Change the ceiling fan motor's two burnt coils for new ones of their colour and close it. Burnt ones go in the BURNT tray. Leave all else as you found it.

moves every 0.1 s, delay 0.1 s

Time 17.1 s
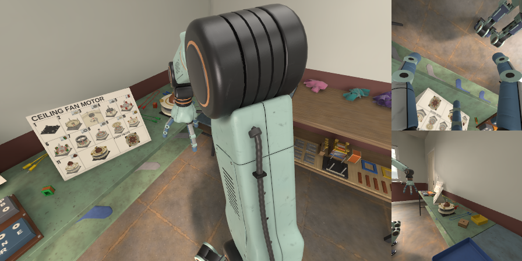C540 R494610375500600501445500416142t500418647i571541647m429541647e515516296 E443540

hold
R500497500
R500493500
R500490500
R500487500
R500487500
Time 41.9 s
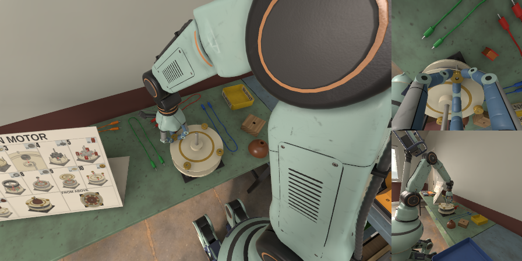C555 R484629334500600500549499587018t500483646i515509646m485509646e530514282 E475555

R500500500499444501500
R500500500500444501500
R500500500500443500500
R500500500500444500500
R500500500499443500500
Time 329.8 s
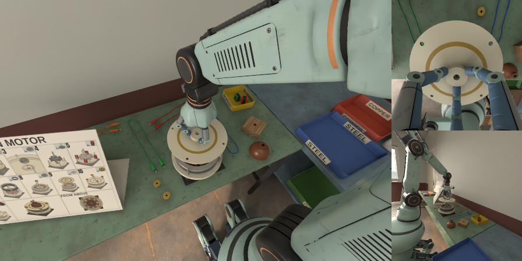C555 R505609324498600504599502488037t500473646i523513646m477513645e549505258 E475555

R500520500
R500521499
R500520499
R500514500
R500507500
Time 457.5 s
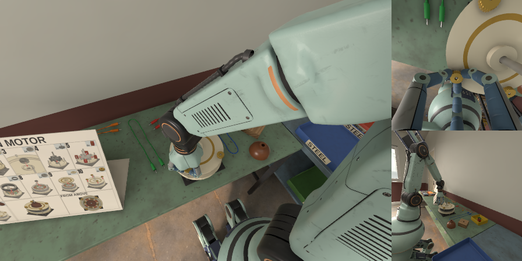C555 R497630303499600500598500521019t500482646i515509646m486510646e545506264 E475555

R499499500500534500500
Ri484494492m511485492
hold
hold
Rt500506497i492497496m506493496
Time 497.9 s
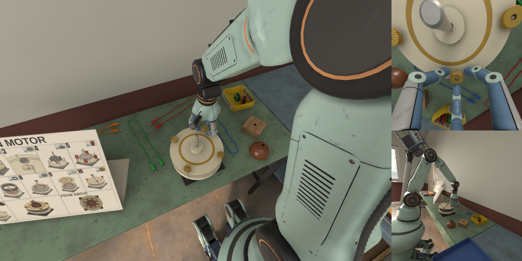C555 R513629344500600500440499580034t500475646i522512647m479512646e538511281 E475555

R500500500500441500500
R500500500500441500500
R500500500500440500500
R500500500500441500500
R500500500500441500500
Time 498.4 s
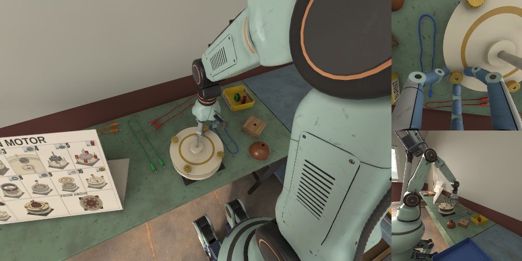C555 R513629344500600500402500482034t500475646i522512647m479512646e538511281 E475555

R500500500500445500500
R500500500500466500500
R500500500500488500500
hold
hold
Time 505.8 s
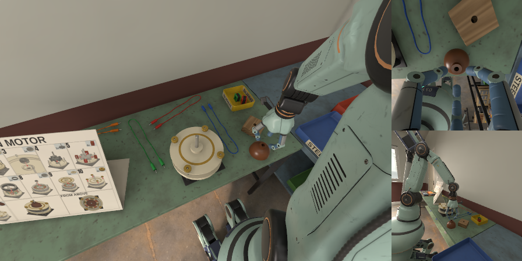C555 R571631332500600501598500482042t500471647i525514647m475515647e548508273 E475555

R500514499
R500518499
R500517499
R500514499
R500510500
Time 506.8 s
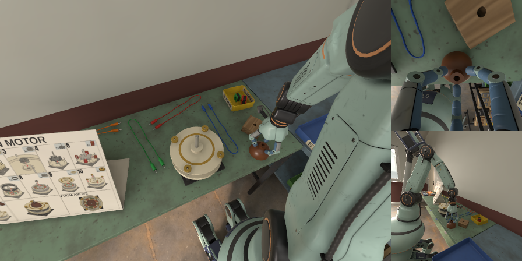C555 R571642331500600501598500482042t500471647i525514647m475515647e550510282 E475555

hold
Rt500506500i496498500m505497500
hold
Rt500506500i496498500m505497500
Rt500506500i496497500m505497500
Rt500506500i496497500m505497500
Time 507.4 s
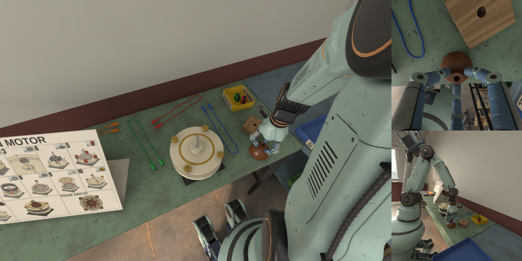C555 R571642331500600501598500482031t500478647i521512647m480512647e550511282 E475555

Rt500506500i496497500m505497500
Rt500501500i496498500m503498500
Rt500504498i496498498m505497498
Rt500510495i488494494m512492493
Rt500517491i482490489m519489488
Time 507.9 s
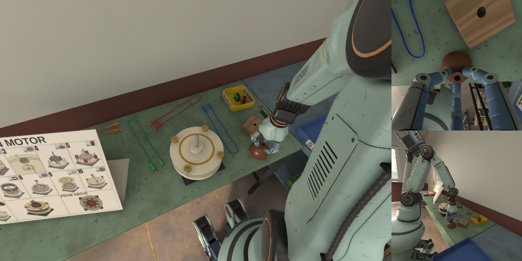C555 R571642331500600501598500482023t500482647i518510647m483510647e550510282 E475555

Rt500517491i480489488m521488487
hold
Rt500516492
Rt500511495i486492493m514492493
hold
R500498500
R500494500
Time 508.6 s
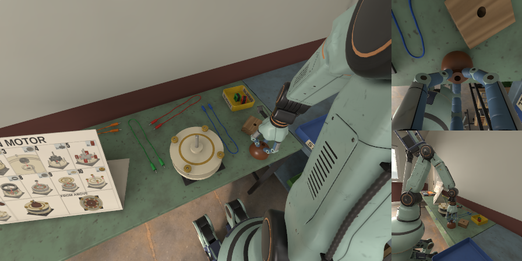C555 R571642331500600501598500482021t500483646i518510646m484509646e550510282 E475555

R499487500500498500500
R497479501500494500500
R491471504500486500500
R484464507500477501500
R478460508500467501500t500512494i485491492m515491492
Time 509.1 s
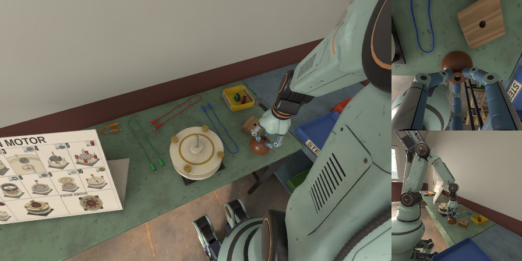C555 R568630332500600501600500498021t500483646i518510646m484509646e548508274 E475555

R474458510500459500500t500514494i483490491m517490491
R470457511500455500500t500515493i482489490m519489489
R468457511500453500500t500516492i481489489m520489488
R466462507500454500500
R462468501500455501500
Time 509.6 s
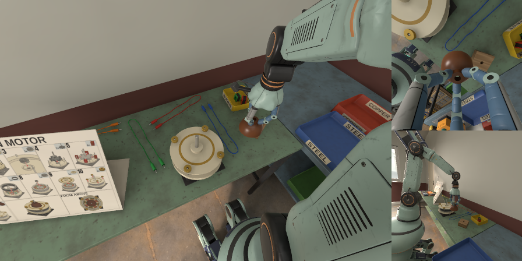C555 R553607338500600501571499571021t500483646i518510646m484509646e545505261 E475555

R458477494499456501500
R454484487499457501500
R451489482500458501500
R450492480500459501500
R450494480500459501500
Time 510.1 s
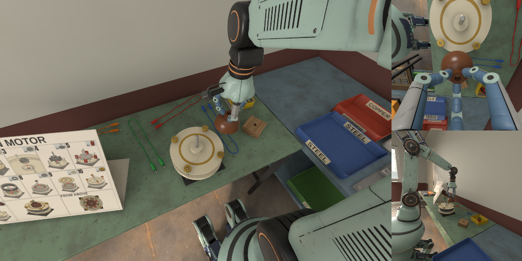C555 R528596332500600501496499600021t500483646i518510646m484509646e548504253 E475555

R453497482500462501500
R460503484499468501500
R470512488499476501500
R482521493500486501500
R492525497500494501500t500513494i483490491m516490491
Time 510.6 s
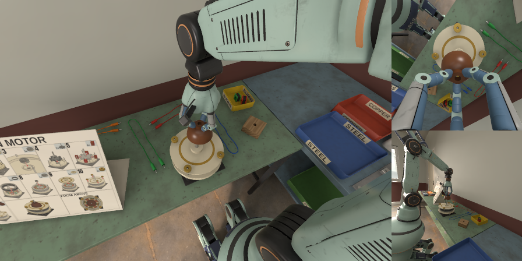C555 R506598324500600501441499581021t500483646i518510646m484509646e551504255 E475555

R498523499t500515493i481489490m518489490
R500516500t500513494i483490491m516490491
R500509500500500500500t500512494i485491492m514492492
Rt500511495i486492493m513492493
hold
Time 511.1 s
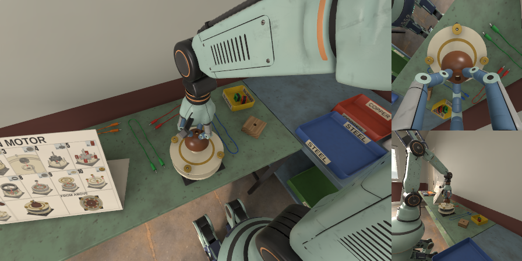C555 R505607324500600500438499579021t500483646i518510646m484509646e548505259 E475555

hold
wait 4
R500502499
R500504499
R500507499
R500510499
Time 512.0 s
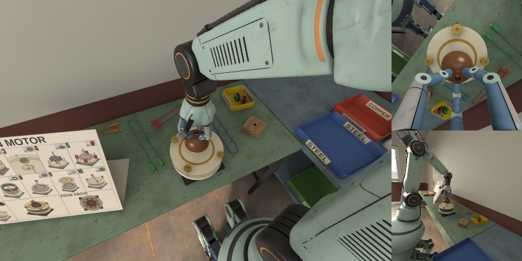C555 R505609324499600501438499579021t500483646i518510646m484509646e548505259 E475555

R500514499
R500517499
R500518500
R500516500
R500512499
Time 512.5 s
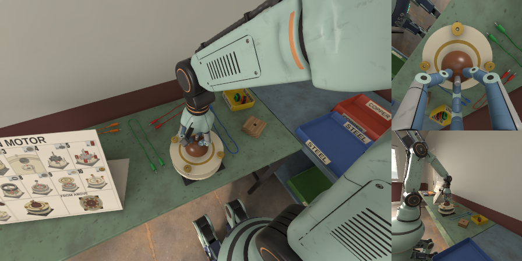C555 R505617323500600500438499579021t500483646i518510646m484509646e546506263 E475555

R500506499
R500502500
hold
hold
hold
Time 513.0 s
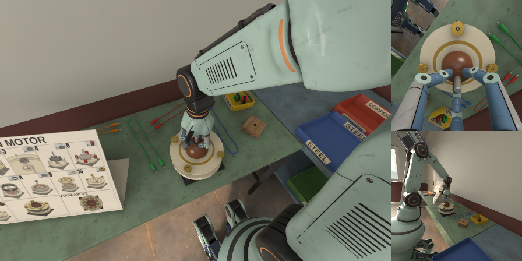C555 R505620323500600500438499579021t500483646i518510646m484509646e545506265 E475555

Rt500510496i487492493m512493494
Rt500505498i494496497m506497497
Rt500499500i501500500m499500500
Rt500498500i502501500m498501500
Rt500496500i504502500m496502500
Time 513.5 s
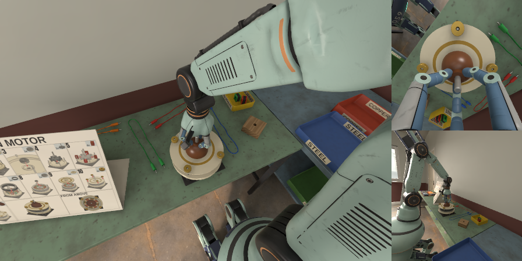C555 R505620323500600501438499579024t500482647i519510646m483510647e545506265 E475555

Rt500486500i511507500m489506500
Rt500480500i515509500m484509500
Rt500485500i511507500m487507500
Rm493504500
hold
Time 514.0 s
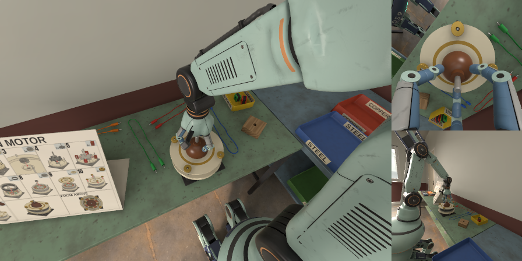C555 R505620323500600500438499579058t500463647i532519646m468518647e545506265 E475555

hold
R500499500
R500497500
R500490500
R500482500
R500474499
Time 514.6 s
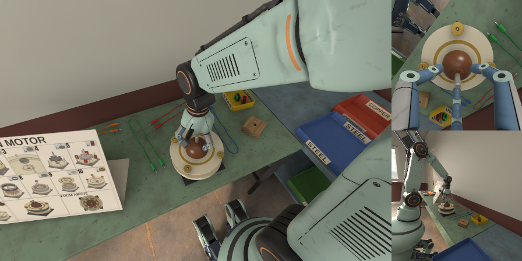C555 R505617323499600501438499579060t500462647i533519646m467519647e546506263 E475555

R501466498
R502460496
R504458493
R505461490
R505465489
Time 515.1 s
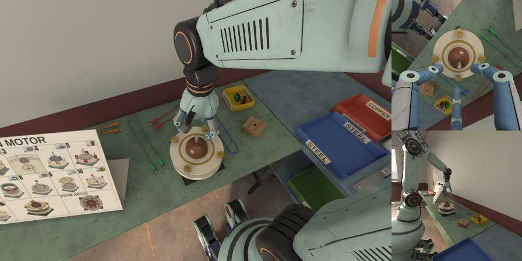C555 R506596321499600501438499579060t500462647i533519646m467519647e552504254 E475555

R504473491
R503483493
R502492496
R501497499
hold
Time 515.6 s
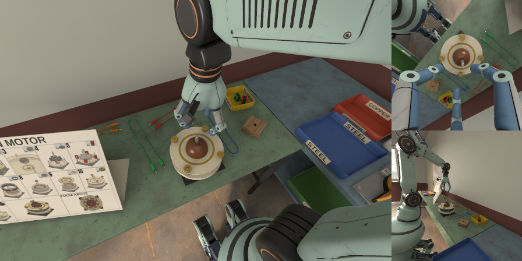C555 R508585317499600501438499579060t500462647i533519646m467519647e557504247 E475555

hold
hold
hold
hold
hold
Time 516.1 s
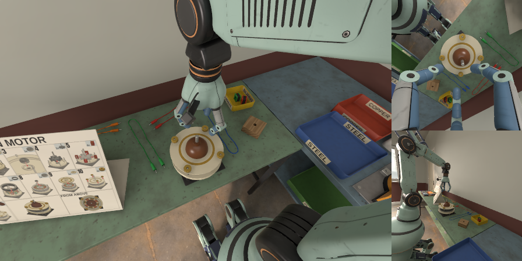C555 R508585317499600500438499579060t500462647i533519646m467519647e557504247 E475555

hold
hold
hold
hold
hold
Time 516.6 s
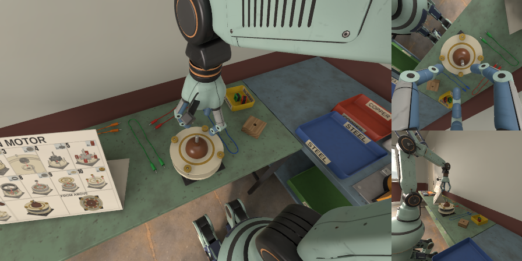C555 R508585317499600500438499579060t500462647i533519646m467519647e557504247 E475555

done
